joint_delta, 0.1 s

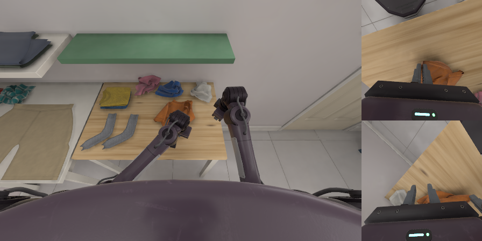R joints 5 2 -7 111 5 -100 -46, 503 -194 158, 25 0 -97, -73 66 -19, 30. L joints 8 5 -43 99 9 -95 12, 436 11 73, 18 4 -98, 36 93 10, 4. Torso joints 823. Base. Head 0 58. Camera 124 -1 719, 53 0 -85, 0 -100 0

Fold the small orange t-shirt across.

R500500500500500500500500 L460542505581467495449502
